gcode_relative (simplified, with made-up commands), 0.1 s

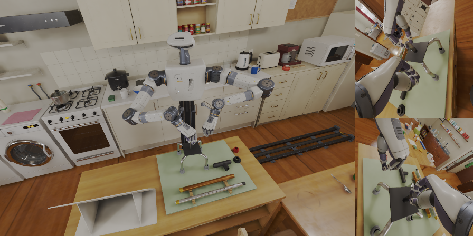R 484 7 202, 3 5 -100, 47 88 5, 10, tips 12 37 125, 22 62 126, 2 62 127, -10 40 66, -21 39 59. L 401 120 174, 0 0 -100, -80 60 0, 0, tips 15 -41 124, 24 -50 125, 6 -49 125, -10 -41 60, -21 -41 55. Base. Camera 1212 -19 927, -80 -5 -59, -1 100 -8

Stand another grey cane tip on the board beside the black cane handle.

T1 G91 G1 X0.2 Y-0.1 Z-1.0 A0.0 B0.0 C0.0 S0.0
